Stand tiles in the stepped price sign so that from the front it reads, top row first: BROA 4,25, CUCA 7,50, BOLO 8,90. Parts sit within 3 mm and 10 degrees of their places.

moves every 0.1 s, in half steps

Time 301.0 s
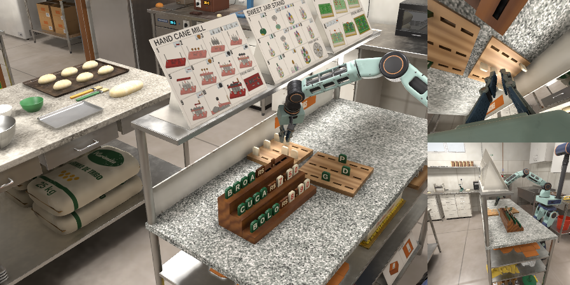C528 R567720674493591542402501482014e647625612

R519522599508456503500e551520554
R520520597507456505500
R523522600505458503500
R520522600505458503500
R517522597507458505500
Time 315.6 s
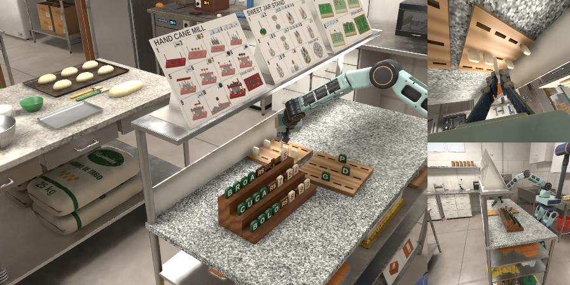C528 R565726685493575565400495495008e637628605

hold
hold
hold
B500503500
B500510500
B500517500
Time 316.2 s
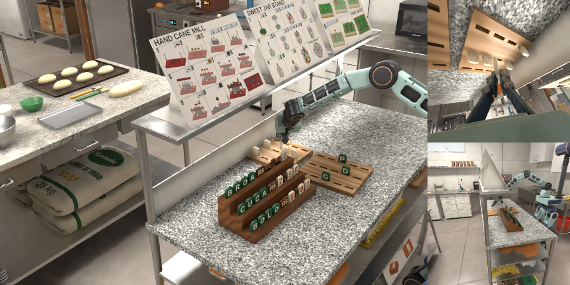C528 R564726683493576565400495495008e636628603

B500523500
B500528500
B500532500
B501533500
B501532499
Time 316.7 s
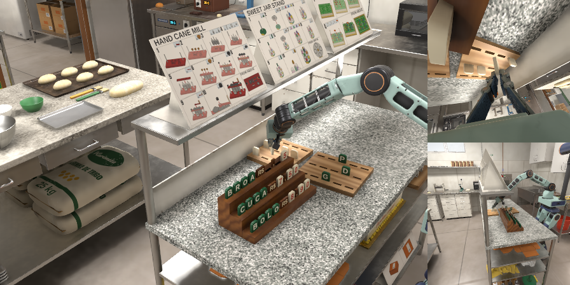C528 R553726670493575565400495495008e626628592

B500531499
B500527500
B500522500
B500516500
B500509500
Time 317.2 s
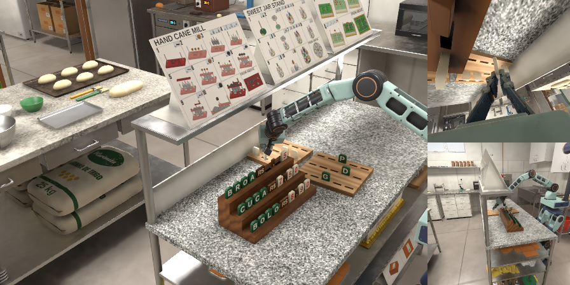C528 R545726661493575565400495495008e617628581

hold
hold
hold
hold
hold
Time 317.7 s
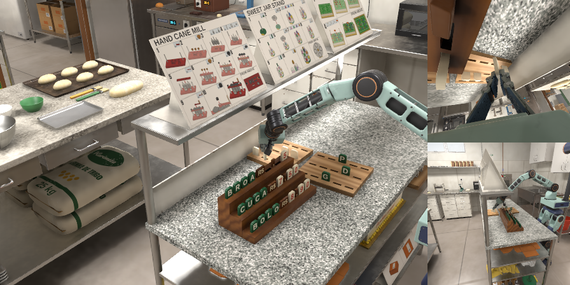C528 R545726661493575565400495495008e617628581

R504492486500506500500
R509480471500512500500
R511466452500520500500
R513456437499530501500
R512446427500538503500
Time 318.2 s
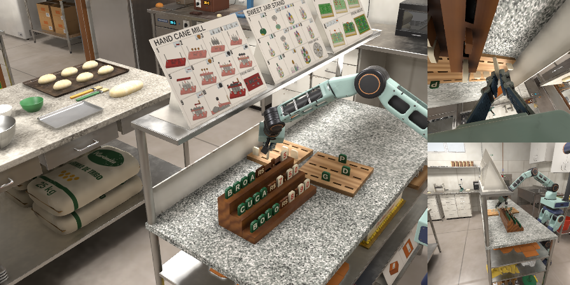C528 R548718650504576565401493513008e616623575

R510438416501542501500
R506430411500546500500
R499432415500550500500
R490444420501552501500
R484462428501548501500
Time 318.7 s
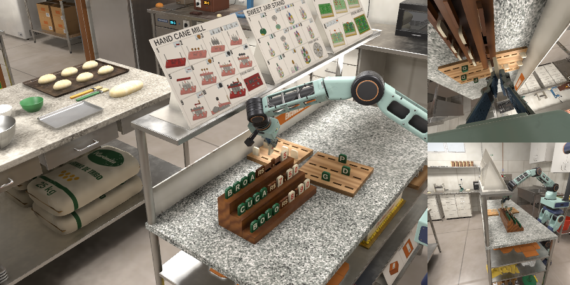C528 R547701627529575559416490554008e609623563

R485486444500538500500
R488504463500528500500
R494514481500516500500
R497514494
hold
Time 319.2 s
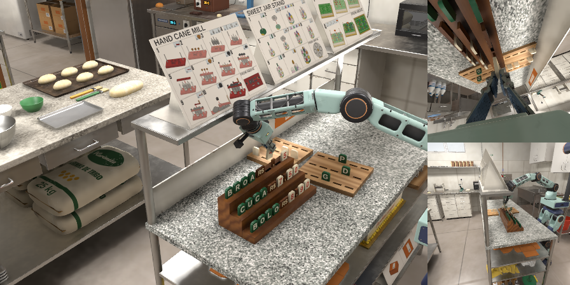C528 R545702620539576553427490568008e601635559

R500502500
hold
hold
R496508498
R493518495
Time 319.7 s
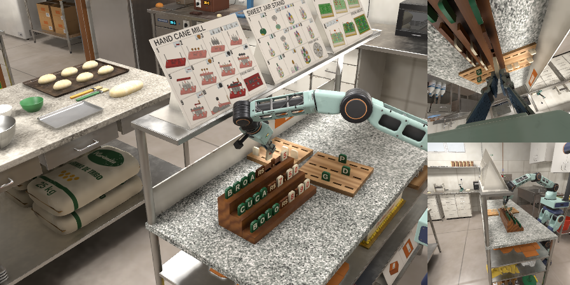C528 R544703620539576553427490568008e601635559

R493528495
R497530497
R500530500
R501526501
R500520500
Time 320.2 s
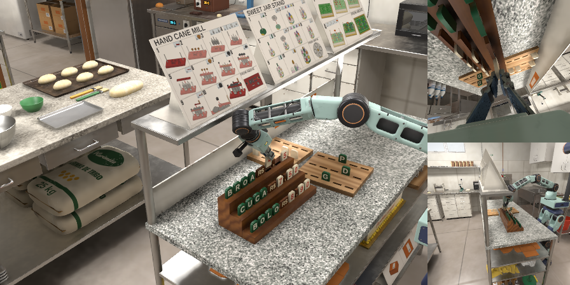C528 R544711619539575553427490567008e600639559

R500514500
R500508500
R500504500
R500502500
R500502500
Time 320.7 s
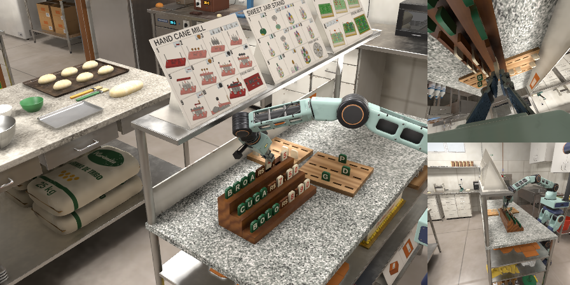C528 R544712619539576553427490567008e599640559

hold
R500502500
hold
hold
hold
R500502500e501502507
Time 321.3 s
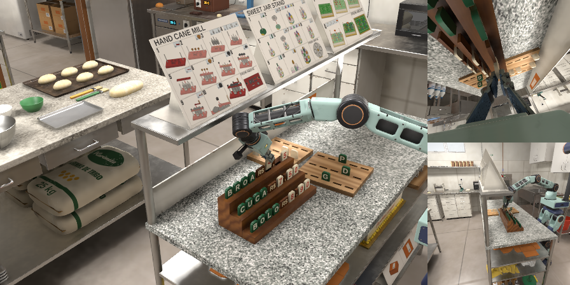C528 R544713619539576553427490567008e599640559

R501506499
R503508500
R500510500
R500510500
R500512500499500499500
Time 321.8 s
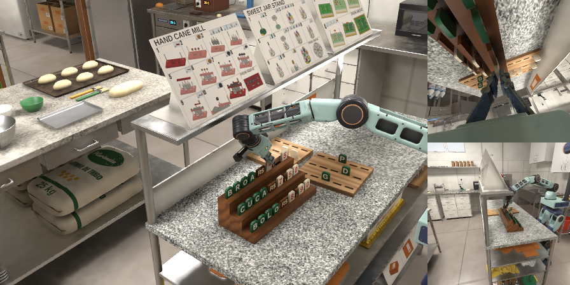C528 R544715619539576553427490567008e599641560

R499510501
R499512501
R500512500
R500508500
R500504500
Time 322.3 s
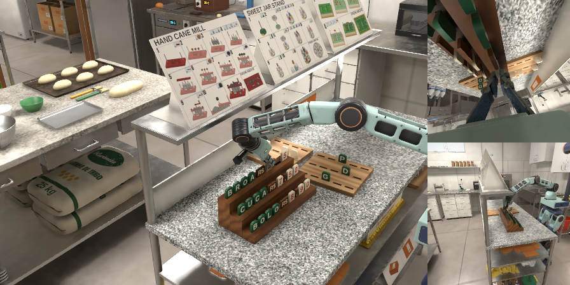C528 R544718619539576553427491568008e599643561

R500502500499500499500
hold
hold
R500502500500500500510
R500502500500500500507
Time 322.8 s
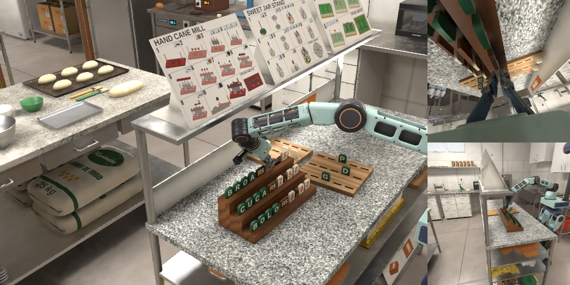C528 R544718620540575552427492568008e598644560

hold
hold
R500492500
R500476500
R500456500
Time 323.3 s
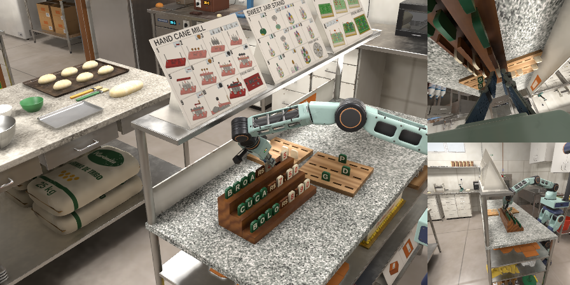C528 R544717619540575552427492568015e599643560

R500434503500498500500
R503438521500490500500
R506466557500472497500
R508500584500460497500
R509516597500454497500e546450542
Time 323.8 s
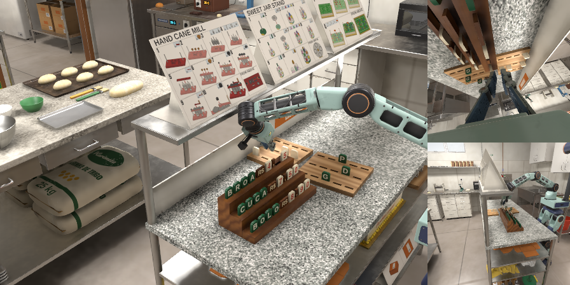C528 R545706630531575559415493553015e605631563

R511522595501452499500e546456545
R509526594501452499500
R508526592501452499500
R508526595503452497500
R508524595501452499500
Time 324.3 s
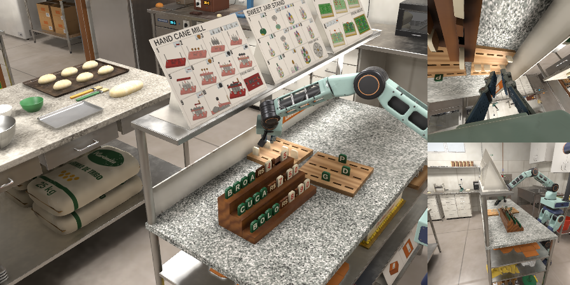C528 R547712654507574567401495516015e616623575

R509526597501452499500
R511526595503452500500
R509526597503452500500
R508526595503452500500e557530575
R509526597503450500500
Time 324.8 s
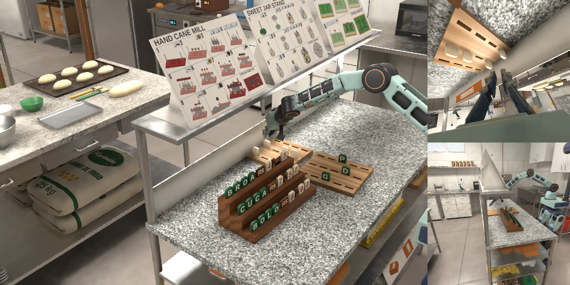C528 R550720682476573564406498467015e629626591

R508524592503452500500
R510522588504456502500
R507522583504458502500
R507524580504462502500
R509532573504468502500
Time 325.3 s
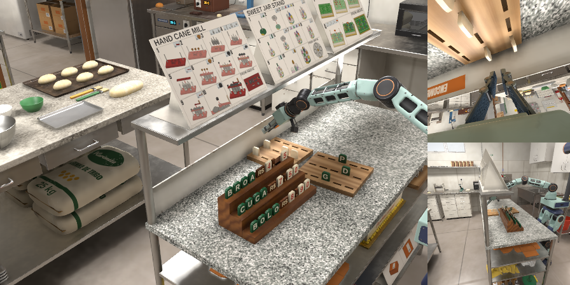C528 R551726705453572551427500432015e646651612

R510542547503480503500
R507546520
R503532506501498501500
R500520500
R500508500
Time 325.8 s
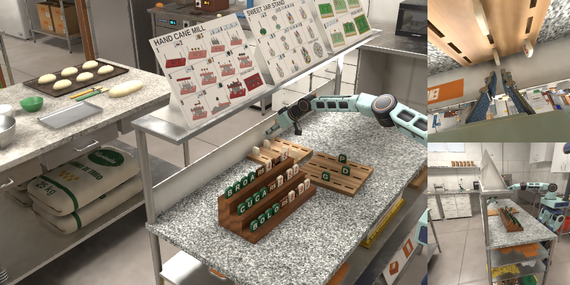C528 R553735711447571547434500425015e647666614

hold
hold
hold
R497504497500500500510
R495510494
R495520494e499516501
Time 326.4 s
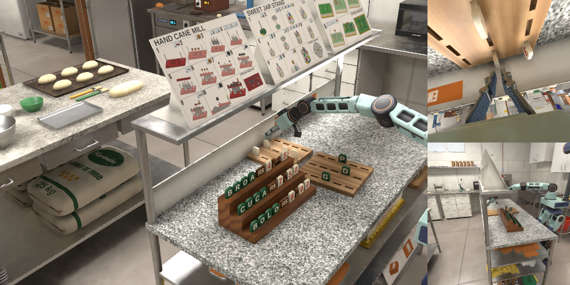C528 R552737710447571547434500425015e646666614

R497528497
R500534500
R499530501
R500522500
R500510500
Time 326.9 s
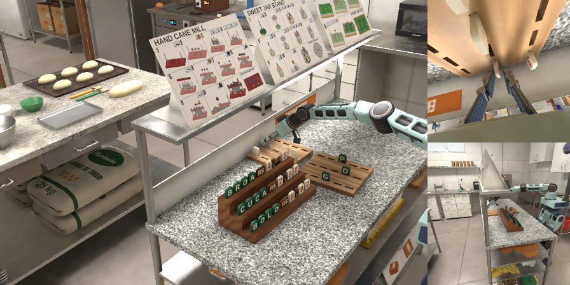C528 R552744710447571547434500425025e645672613

hold
hold
hold
R500500500500500500475
hold
hold
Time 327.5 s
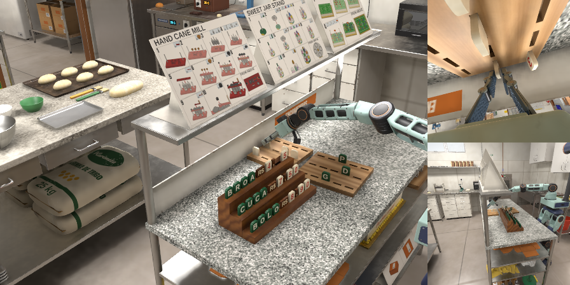C528 R552744710447571547433500425012e645672613

hold
hold
hold
hold
hold
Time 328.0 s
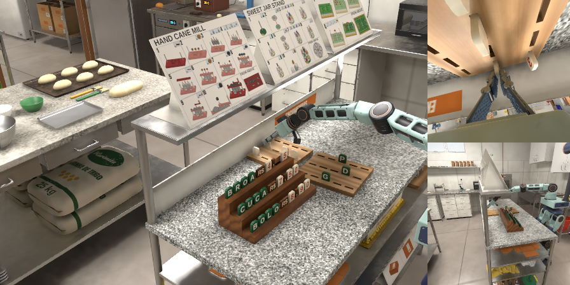C528 R552744710447571547433500425008e645672613

R500490500
R500474500
R501454499500502500500
R500434497
R498430480500508500500
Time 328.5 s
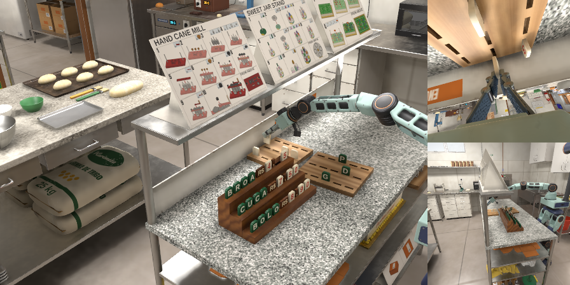C528 R552733710448570548432500427008e647665614

R502448455497520500500
R510466437497530500500e474360459
R514474428497536500500
R515474424497540500500
R514472420497544500500
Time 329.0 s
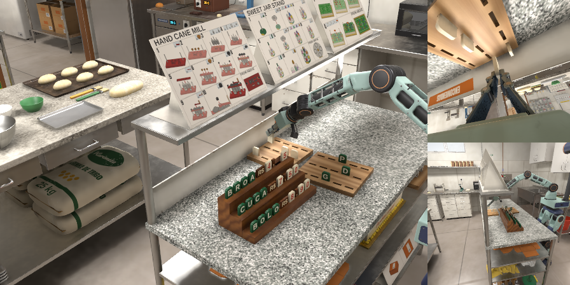C528 R554724694461570559416498446008e637631600

R512466414497550500500
R509464406499556501500
R506462403499558501500e451462412
R504464400499558501500e464476430
R501466402499558501500
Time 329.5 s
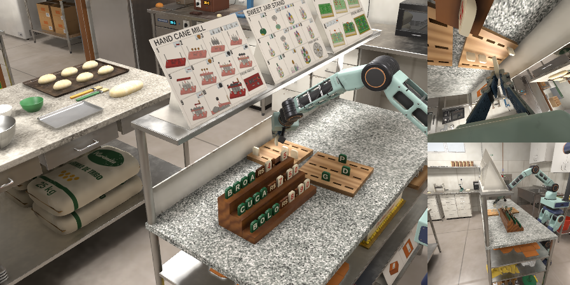C528 R558713667495570571400494498008e621616574

R495464399499558501500
R494462398499560501500
R492462399500562503500
R490462399500562503500
R487470404500558500500
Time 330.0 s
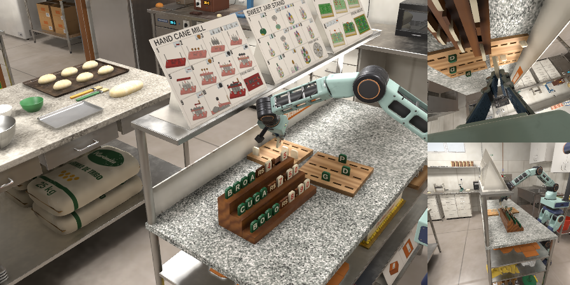C528 R557701641531570564415490551008e611619562

R486496421500548500500
R490526447500532500500
R496546471499516499500
R499548490
R499540499
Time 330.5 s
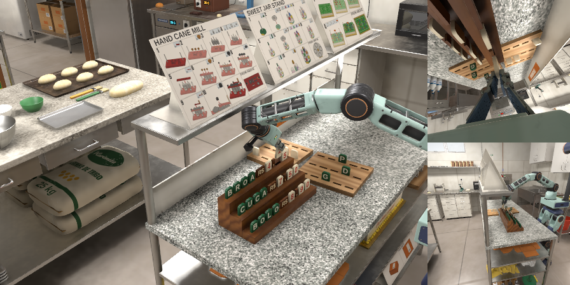C528 R555709632543570557427490568008e602632559

R499530499499500501500
R499520499
R501514499
R500508500
R500504500
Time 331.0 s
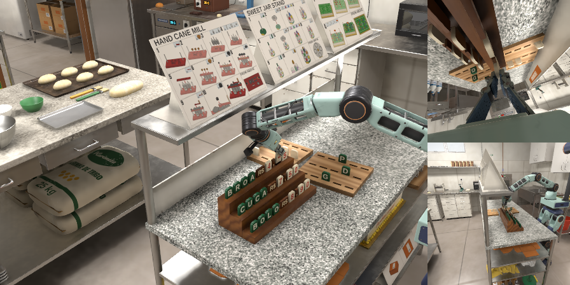C528 R555713632543570557427490568008e601634560

hold
hold
R499500499
R499502499
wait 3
R500502500
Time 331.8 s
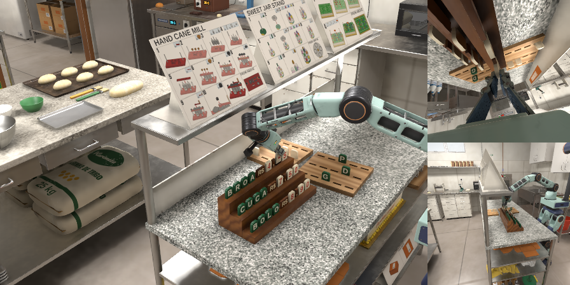C528 R555713631543570557427490568008e601635560

R500504500
R500508500
R500510500
R500512500
R500510500
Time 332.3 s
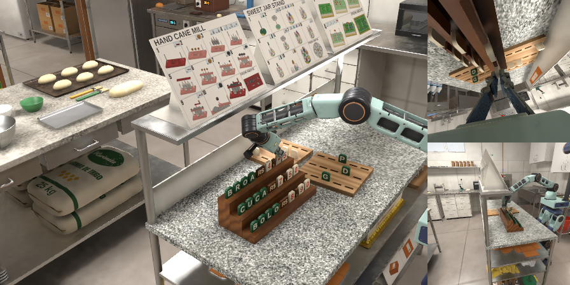C528 R555716631543570557427490568008e601636560

R500510500
R500512500499500499500
R499512501
R499510501
hold
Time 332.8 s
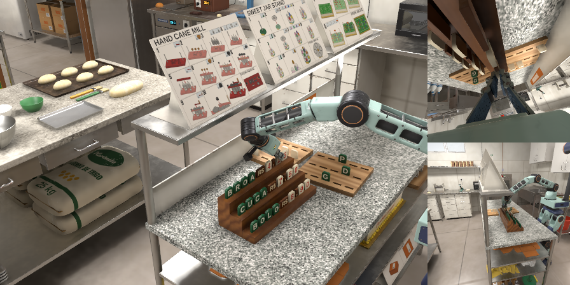C528 R555718632544570556427491568008e600638560

hold
R500502500500500500510
R500502500500500500507
hold
hold
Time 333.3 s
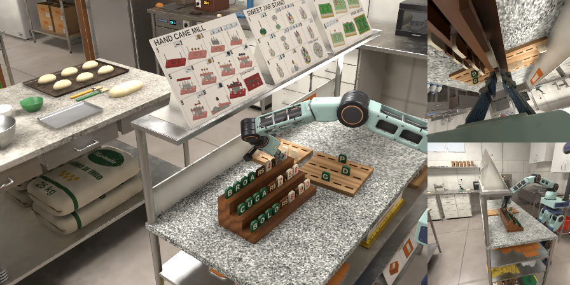C528 R555719632544570556427491568015e600638560

R500496500
R500482500e507490507
R500462500
R501440501
R503432500499500501500
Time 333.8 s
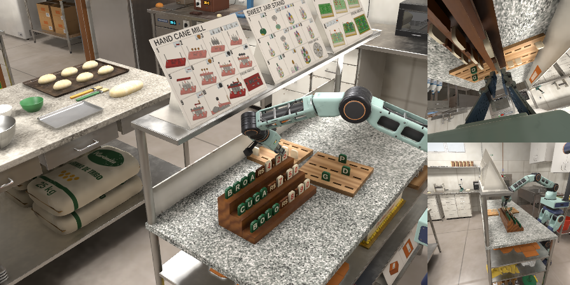C528 R555711632543570556427491568015e602634560

R501454499
hold
hold
hold
R523494498494500503540
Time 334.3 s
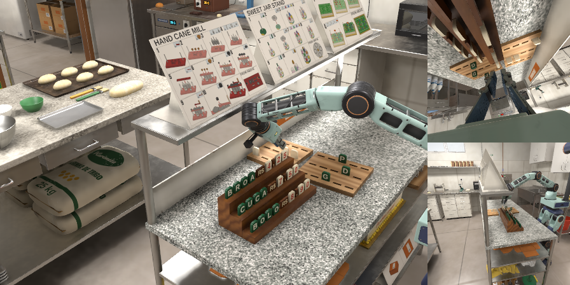C528 R555705631543571556427491568015e603631560

R547490495488498508540
R570484494482498513540
R580482487477498513540
R586480487475498514540
R585480490475500514532
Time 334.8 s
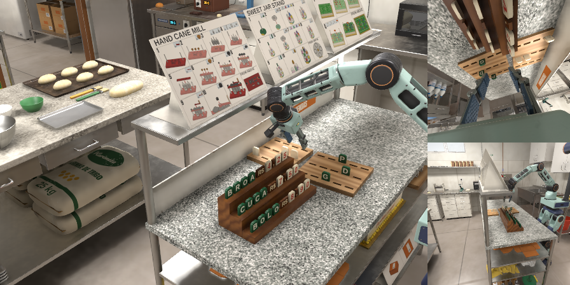C528 R573701629534583544426494567063e622607562

R585480490475500514500
R583482490477500513500
R577484490478500512500
R564486491480502510500
R547490495484502506500
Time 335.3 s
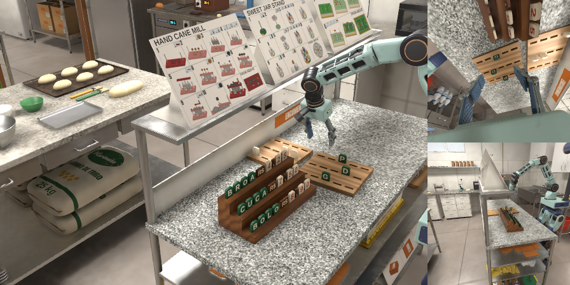C528 R595697627522594526426498568081e643592562

R530492497490500504500
R514498498
hold
R500500500
hold
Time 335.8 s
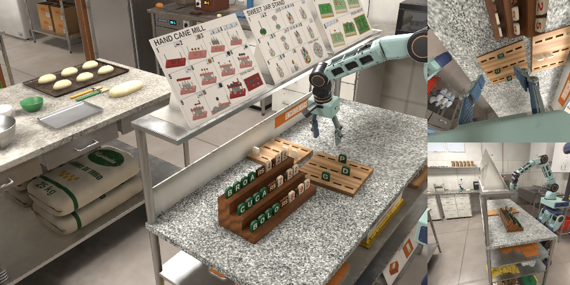C528 R599696626520595522426500568081e647591562

hold
hold
hold
hold
hold
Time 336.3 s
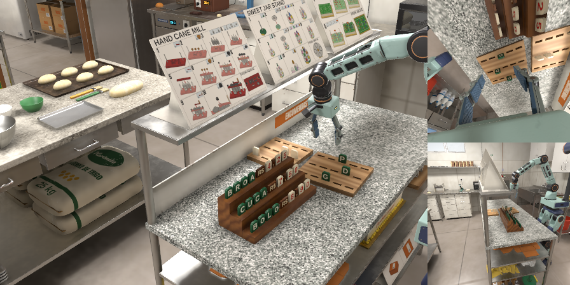C528 R599696626520595522426500568081e647591562

hold
hold
hold
hold
hold
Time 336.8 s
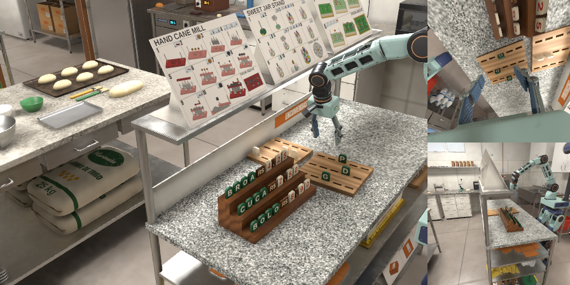C528 R599696626520595522426500568081e647591562

done
